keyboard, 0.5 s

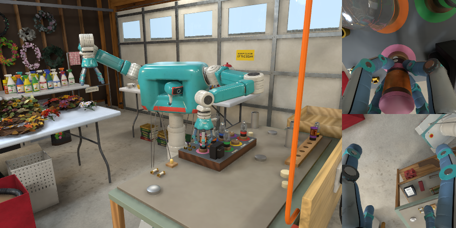R -437 182 1361, 0 100 0, 93 0 -38, 126, tips 0 -73 123, 72 0 123, 0 72 123, -72 0 123. L 135 452 1088, -2 100 0, 99 2 -16, 23, tips 0 16 122, 19 0 122, 0 -21 122, -18 0 122. Base. Camera 546, -1 27 96, 100 4 0

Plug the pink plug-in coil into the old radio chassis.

L> f6 w1 x15 thumb 0 -1 -2 middle 0 -1 5
